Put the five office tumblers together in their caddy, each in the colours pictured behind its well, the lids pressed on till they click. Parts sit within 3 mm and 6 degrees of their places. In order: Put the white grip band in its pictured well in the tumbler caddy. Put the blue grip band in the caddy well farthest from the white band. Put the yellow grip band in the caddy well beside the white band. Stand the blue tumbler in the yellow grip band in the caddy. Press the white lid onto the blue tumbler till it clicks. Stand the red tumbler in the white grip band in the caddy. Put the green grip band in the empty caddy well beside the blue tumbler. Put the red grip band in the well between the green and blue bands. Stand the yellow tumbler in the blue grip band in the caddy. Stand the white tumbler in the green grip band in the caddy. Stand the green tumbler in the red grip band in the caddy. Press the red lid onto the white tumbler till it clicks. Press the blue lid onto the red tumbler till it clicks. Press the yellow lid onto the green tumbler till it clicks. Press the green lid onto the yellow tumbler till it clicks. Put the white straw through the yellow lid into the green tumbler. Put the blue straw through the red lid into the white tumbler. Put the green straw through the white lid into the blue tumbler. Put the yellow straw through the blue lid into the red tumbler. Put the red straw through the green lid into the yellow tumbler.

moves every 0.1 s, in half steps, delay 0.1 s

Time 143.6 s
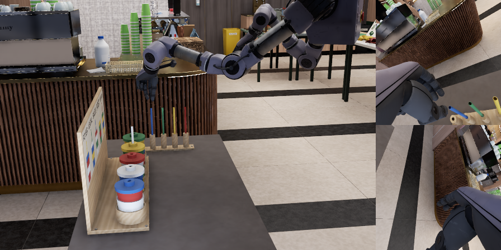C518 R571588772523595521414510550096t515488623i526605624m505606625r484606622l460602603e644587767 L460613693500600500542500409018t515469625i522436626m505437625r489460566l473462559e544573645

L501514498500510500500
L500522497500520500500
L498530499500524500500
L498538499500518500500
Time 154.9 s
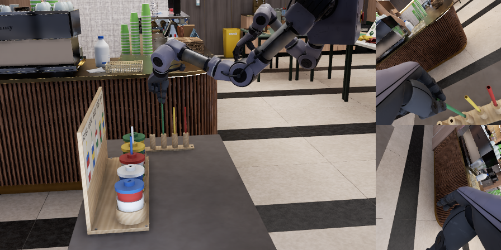C518 R571588772523595521414510550096t515488623i526605624m505606625r484606622l460602603e644587767 L472611693500600500526500403001t515462625i521447626m505444625r489460564l473462558e550580644

L505440435501492498500
L505438420501490498500
L502438411498488499500
L499440408498488499500
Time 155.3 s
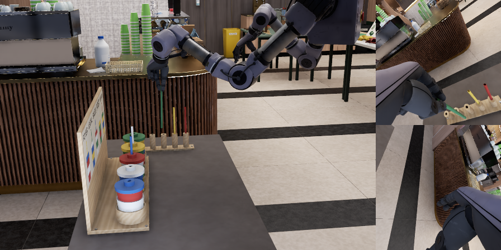C518 R571588772523595520414510550096t515488623i526605624m505606625r484606622l460602603e644587767 L473597678500600500532501405001t515461625i521447626m505444625r489460564l473463558e548582633

L492446408501490498500
L485450404501490498500
L478456403498488499500
L472460404498488499500
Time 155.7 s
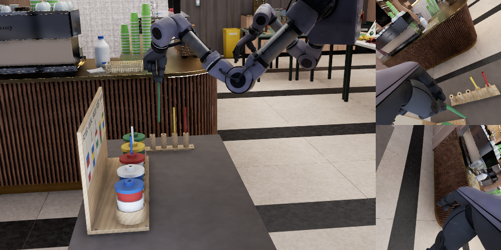C518 R571588772523595520414510550096t515488623i526605624m505606625r484606622l460602603e644587767 L470585657500600500540500408001t515461625i521447626m505444625r489460564l473463558e542580614

L466464402500488500500
L464468403500488500500
L460472401501488498500
L461474403500490500500
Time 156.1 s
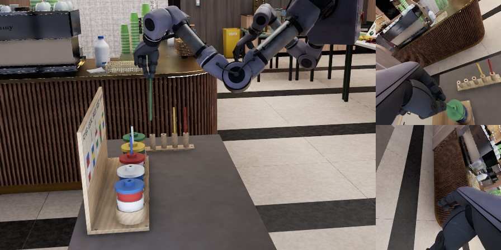C518 R571588772523595520414510550096t515488623i526605624m505606625r484606622l460602603e644587767 L463578635500600500549500413001t515461625i521447626m505444625r489460564l473463558e537572593

L461474403500490500500
L462476399500488500500
L468488401499488502500
L471500396499488502500
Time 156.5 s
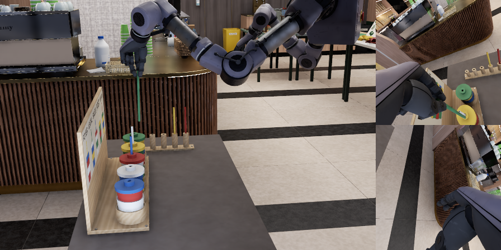C518 R571588772523595520414510550096t515488623i526605624m505606625r484606622l460602603e644587767 L455572614501600500556500417001t515461625i521447626m505444625r489460564l473463558e536562579

L480516397500488500500
L485530396500488500500
L495546400499488502500
L500556407499488502500
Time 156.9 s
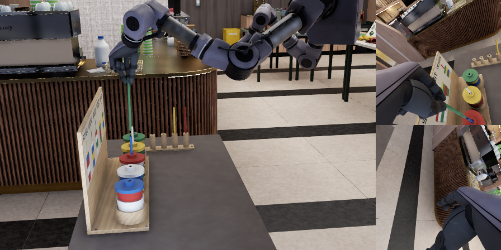C518 R571588772523595520414510550096t515488623i526605624m505606625r484606622l460602603e644587767 L451577591500600500563500422001t515461625i521447626m505444625r489460564l473463558e540556567

L505562413500488500500
L507560421500490500500
L506544440499492502500
L502528462499494502500
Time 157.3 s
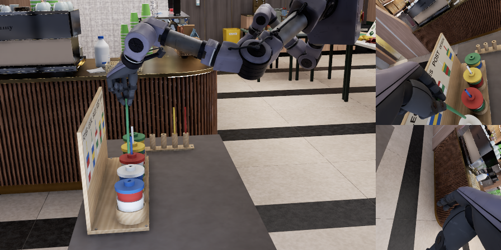C518 R571588772523595520414510550096t515488623i526605624m505606625r484606622l460602603e644587767 L452590573500600500569500428001t515461625i521447626m505444625r489460564l473463558e546554558

L500514483
hold
hold
hold
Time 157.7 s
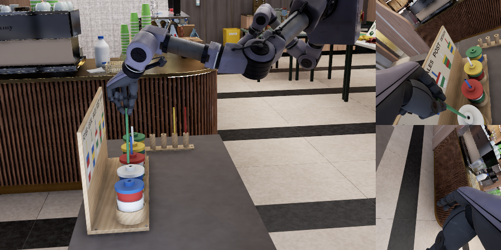C518 R571588772523595521414510550096t515488623i526605624m505606625r484606622l460602603e644587767 L452592569500600500570500429001t515461625i521447626m505444625r489460564l473463558e547554557

hold
hold
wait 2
L507506505
L513512506
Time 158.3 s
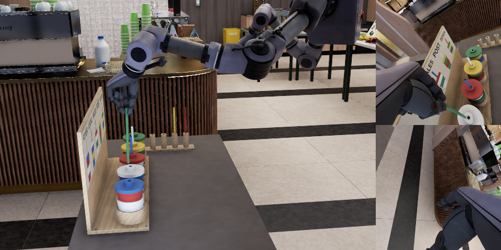C518 R571588772523595521414510550096t515488623i526605624m505606625r484606622l460602603e644587767 L452593570500600500570500429001t515461625i521447626m505444625r489460564l473463558e548554557

L511514505
L503514502
L500514500
L500516500
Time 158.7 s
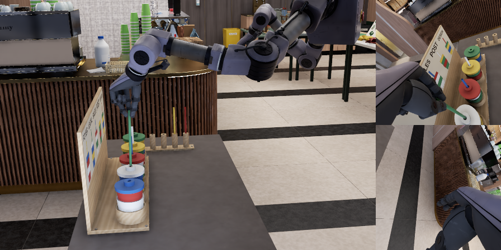C518 R571588772523595521414510550096t515488623i526605624m505606625r484606622l460602603e644587767 L454596571500600500570500429001t515461625i521447626m505444625r489460564l473463558e549555556

hold
hold
hold
hold
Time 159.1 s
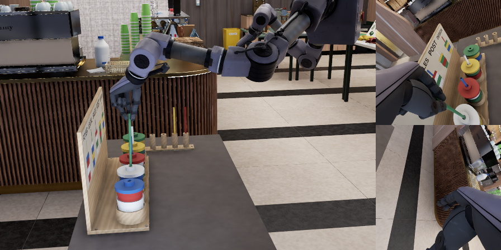C518 R571588772523595521414510550096t515488623i526605624m505606625r484606622l460602603e644587767 L454597570500600500570500429001t515461625i521447626m505444625r489460564l473463558e549556556

L498514499
L498530499
L497550500
L494568498
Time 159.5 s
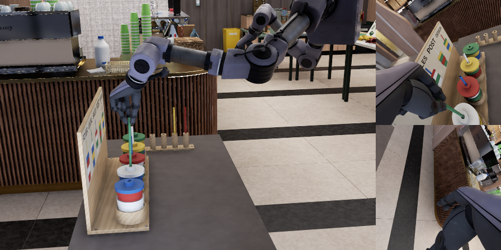C518 R571588772523595521414510550096t515488623i526605624m505606625r484606622l460602603e644587767 L453603570500600500570500429001t515461625i521447626m505444625r489460564l473463558e549559559

L494576498
L494576498500500500500
L496562499
L497548500i500501500m500501500l500500499
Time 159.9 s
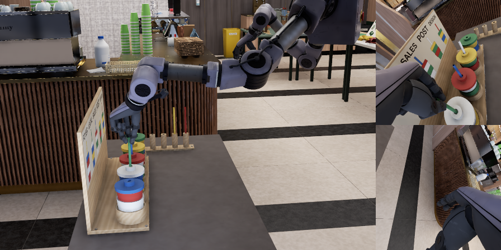C518 R571588772523595521414510550096t515488623i526605624m505606625r484606622l460602603e644587767 L452619570500600500570500429001t515461625i521447626m505444625r489460564l473463558e546564566

L498534499t500499500l500500499
L498522499t500501500i500500499m500499500l500500501
L500512500i500499500l500500501
Lt500501500m500499500
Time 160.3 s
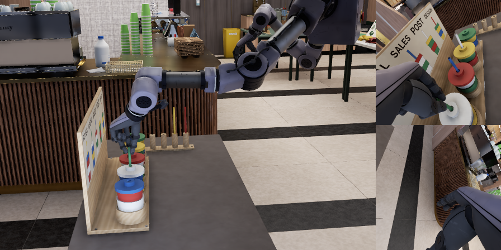C518 R571588772523595521414510550096t515488623i526605624m505606625r484606622l460602603e644587767 L452625570500600500570500429002t515463625i521447625m505443625r489460564l473463558e545565569

L500500500t500501500i500498500m500498500
Lt500503500i500497500m500497500
Lt500506500i501492500m500493500r500500501
L500490500t500508500i501490500m500491500r500500502l500500501
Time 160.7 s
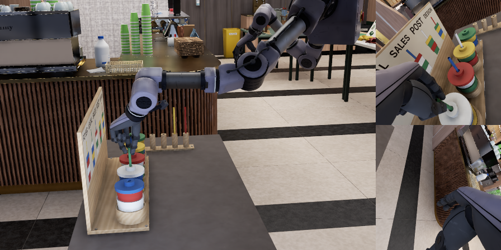C518 R571588772523595521414510550096t515488623i526605624m505606625r484606622l460602603e644587767 L452625570500600500570500429009t515466625i521442626m505440625r489460564l473463558e545565569

L500476500t500504500i501494500m500496500
L503466507t500500499i500500499m500501500
L508462523t500500499i500500499m500501500
L515468548500502500500m500501500
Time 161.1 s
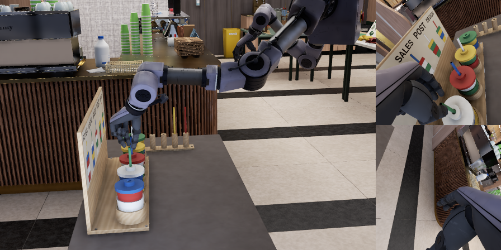C518 R571588772523595521414510550096t515488623i526605624m505606625r484606622l460602603e644587767 L452618572500600500570500429017t515469624i522438625m505436625r489460565l473463559e547565565

L525476575500504500500i500499500
L531482591501504498500
L532484596501504498500
L531486598502506501500r500500501
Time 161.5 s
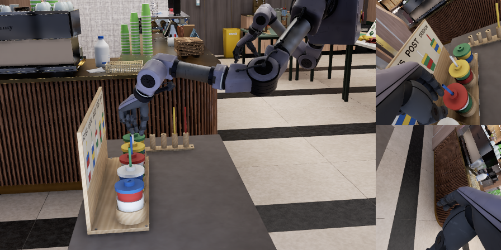C518 R571588772523595521414511550096t515488623i526605624m505606625r484606622l460602603e644587767 L459613591500600499568499427018t515470624i522437625m505436625r489460565l473463559e554570564

L532490599502506501500
L534494598501504498500
L532496599501504498500
L531498598500506500500
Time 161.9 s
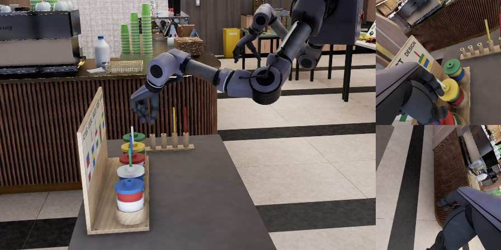C518 R571588772523595521414510550096t515488623i526605624m505606625r484606622l460602603e644587767 L466612613500600500566500425018t515470624i522437625m505436625r489460566l473462559e557579572

L531500598500506500500
L532502599501504498500
L531502598501504498500
L531502601500506500500
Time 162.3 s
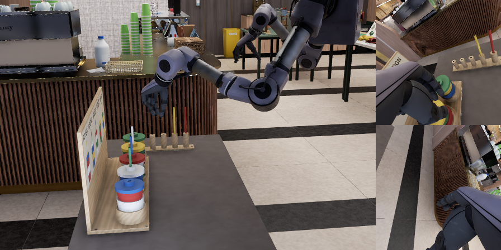C518 R571588772523595521414510550096t515488623i526605624m505606625r484606622l460602603e644587767 L473612634500600500563500422018t515470624i522437625m505436625r489460566l473462559e559589590

L532502599500506500500
L532502599500504500500
L531502601500504500500
L529502597500506500500
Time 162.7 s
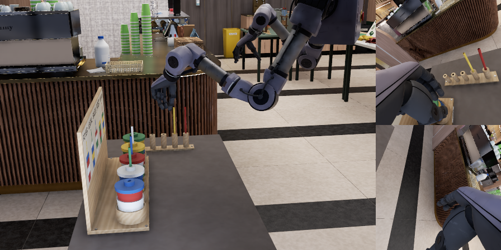C518 R571588772523595521414510550096t515488623i526605624m505606625r484606622l460602603e644587767 L480612656500600500560500420018t515470624i522437625m505436625r489460566l473462559e563595615

L529502594500506500500
L524502576
L517502552500502500500
L509500526
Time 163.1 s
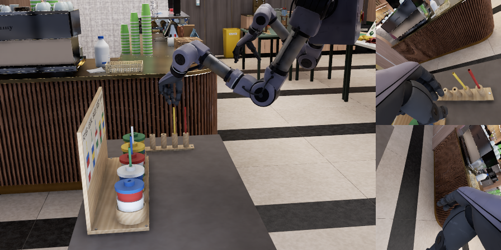C518 R571588772523595521414510550096t515488623i526605624m505606625r484606622l460602603e644587767 L485613673500600500558500418018t515470624i522437625m505436625r489460566l473462559e568595633

L503500510
hold
hold
hold
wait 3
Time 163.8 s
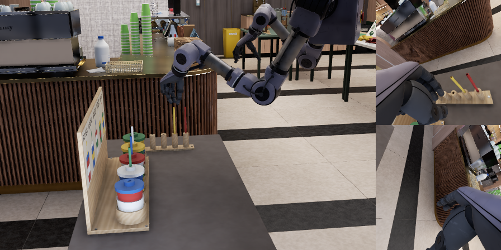C518 R571588772523595521414510550096t515488623i526605624m505606625r484606622l460602603e644587767 L485613674500600500557500418018t515470624i522437625m505436625r489460566l473462559e569595634

B501499500
B506491500
L500500500 B513478499
B519467499
B522463499
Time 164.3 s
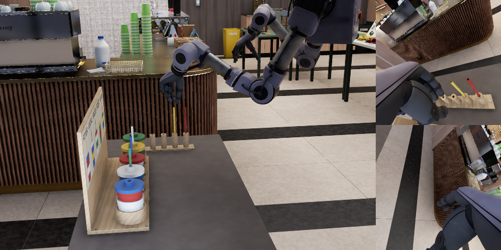C518 R570588781523595521414510550096t515488623i526605624m505606625r484606622l460602603e643587776 L485613684500600500557500418018t515470624i522437625m505436625r489460566l473462559e568595644

B519468499
B511481499
hold
hold
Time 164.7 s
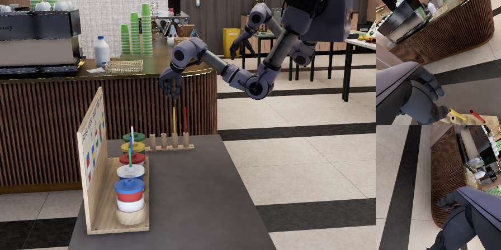C518 R570588793523595520414510550096t515488623i526605624m505606625r484606622l460602603e643587787 L484613696500600500557500418018t515470624i522437625m505436625r489460566l473462559e567595655

hold
hold
hold
hold
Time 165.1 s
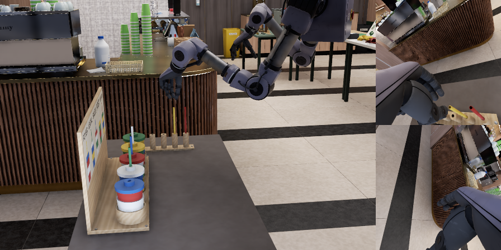C518 R570588792523595520414510550096t515488623i526605624m505606625r484606622l460602603e643587787 L484613695500600500557500418018t515470624i522437625m505436625r489460566l473462559e567595654

L500514500
L500530500
L502546501
L500554500t500499500m500502500
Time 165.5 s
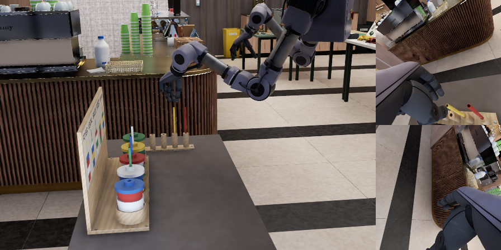C518 R570588792523595520414510550096t515488623i526605624m505606625r484606622l460602603e643587787 L484619695500600500557500418018t515470624i522437625m505436625r489460566l473462559e569596653

L500548500t500496500i500503500m500505500
L501536498m500505500
L500518500t500496500i500504500m500505500
Lt500497500i500504500m500505500
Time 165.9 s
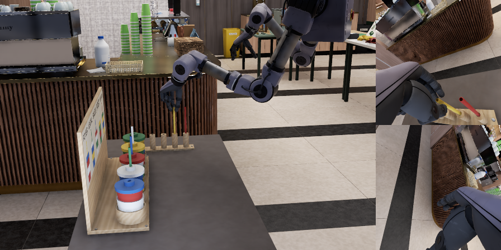C518 R570588792523595520414510550096t515488623i526605624m505606625r484606622l460602603e643587787 L484627695500600500557500418010t515466624i522440625m505442625r489460566l473462559e570597652

Lt500497500i500504500m500505500
Lt500497500i500504500m500505500
Lt500496500i500504500m500504500
Lt500500501i500504500m500501499
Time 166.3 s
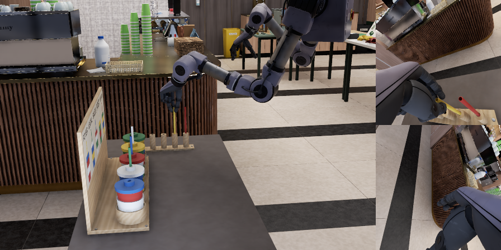C518 R570588792523595520414510550096t515488623i526605624m505606625r484606622l460602603e643587787 L484627695500600500557500418002t515463624i521445625m505447626r489460566l473463559e571597652

Lt500501500i500504500m500500499
L500498500t500497499i500500499m500502499r500500499
L500482500i500499500r500500498l500500499
L500462500
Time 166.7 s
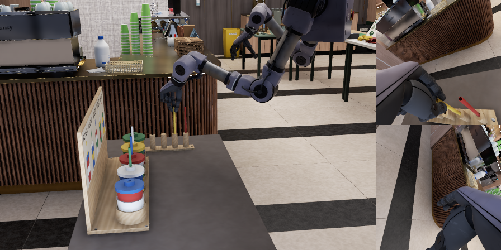C518 R570588792523595520414510550096t515488623i526605624m505606625r484606622l460602603e643587787 L484625695500600500557500418001t515463624i521445625m505448625r489460565l473462559e570597652

L500434500r500500498
L496414499l500500499
L480416490500492500500
L461430479498484499500
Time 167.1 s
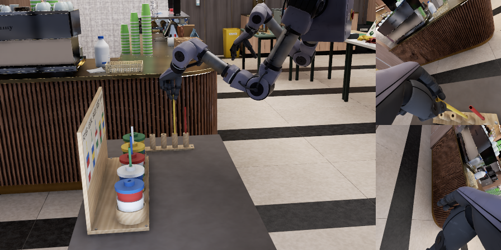C518 R570588792523595520414510550096t515488623i526605624m505606625r484606622l460602603e643587787 L482609694499600500559501419001t515463624i521445626m505448625r489460564l473462558e565594654

L443434467498478499500
L430430460500474500500
L428434453500472500500
L429440445500470500500
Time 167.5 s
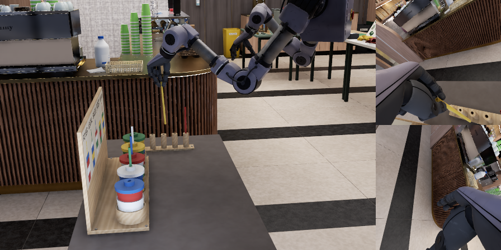C518 R570588792523595520414510550096t515488623i526605624m505606625r484606622l460602603e643587787 L468594685500600500573500432001t515463624i521445626m505448625r489460564l473462557e551587650

L431450431500468500500
L435462419500466500500
L443476411499466502500
L451488406499464502500
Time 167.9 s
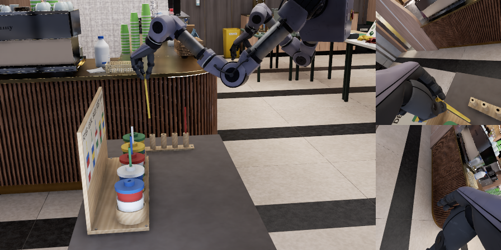C518 R569588792523595520414510550096t515488623i526605624m505606625r484606622l460602603e643587787 L454585668501600500588500452001t515463624i521445626m505448625r489460564l473462557e540580640

L458498401499462502500
L463504397499462502500
L462510394500462500500
L463510397500464500500
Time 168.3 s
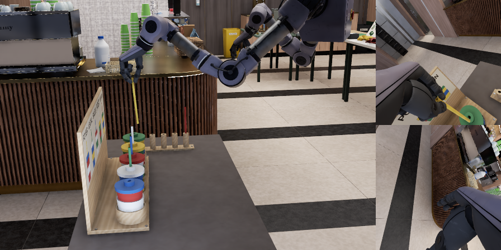C518 R570588792523595520414510550096t515488623i526605624m505606625r484606622l460602603e643587787 L445586645501600500598499480001t515463624i521445626m505448625r489460564l473463557e537577626

L464508398499464502500
L464508398499462502500
L465508397499462502500
L467506398499464502500
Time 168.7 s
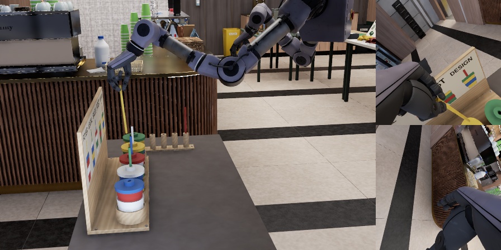C518 R570588792523595520414510550096t515488623i526605624m505606625r484606622l460602603e643587787 L437588623500600500600500508001t515463624i521445626m505448625r489460564l473463557e535573616

L473508393499462502500
L482508394500462500500
L495508391498464499500
L505506393497468500500
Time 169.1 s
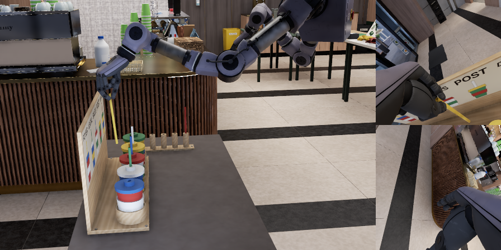C518 R570588792523595520414510550096t515488623i526605624m505606625r484606622l460602603e643587787 L433589599501600501593499536001t515463624i521445626m505448625r489460564l473463557e533567608

L520506396499470502500
L530506396500468500500
L537506396500468500500
L541506401499470502500
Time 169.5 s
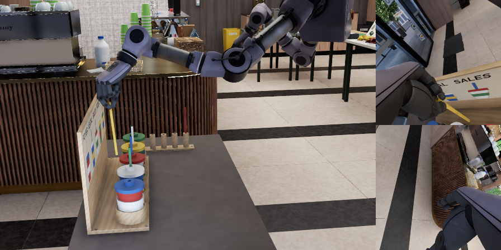C518 R570588792523595520414510550096t515488623i526605624m505606625r484606622l460602603e643587787 L439591576500600501582499557001t515463624i521445626m505448625r489460564l473463557e538564595

L545506399497470500500
L545504399498470499500
L542504403500470500500
L541504409500472500500
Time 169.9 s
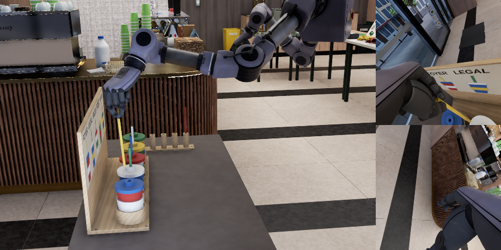C518 R570588792523595520414510550096t515488623i526605624m505606625r484606622l460602603e643587787 L448592554500600500567500574001t515463624i521445626m505448625r489460564l473463557e546560580

L532504427500478500500
L520502455500486500500
L510500480
hold
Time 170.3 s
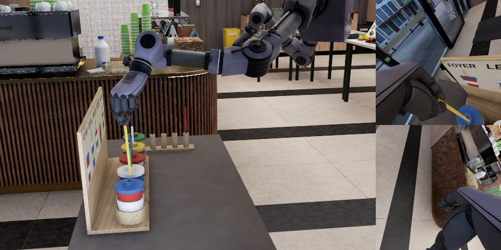C518 R570588792523595520414510550096t515488623i526605624m505606625r484606622l460602603e643587787 L453592542500600500558500582001t515463624i521445626m505448625r489460564l473463557e549556574

L500500500
hold
hold
L498504496
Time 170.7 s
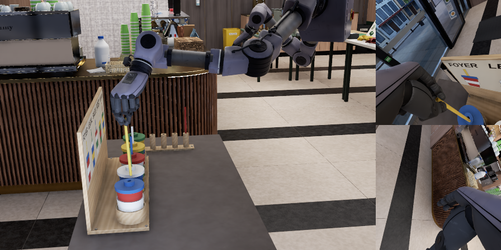C518 R570588792523595520414510550096t515488623i526605624m505606625r484606622l460602603e643587787 L453592542500600500558500582001t515463624i521445626m505448625r489460564l473463557e550556574

L494506491
L494508488
L494508491
L496510495
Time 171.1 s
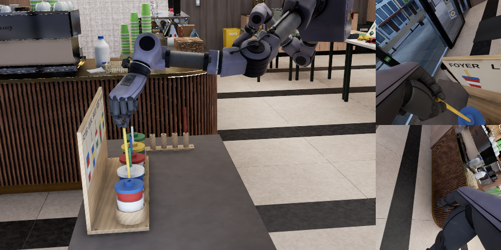C518 R570588792523595520414510550096t515488623i526605624m505606625r484606622l460602603e643587787 L452594540500600500558500582001t515463624i521445626m505448625r489460564l473463557e548557576

L500512497
L500514500
L500516500
L500510500
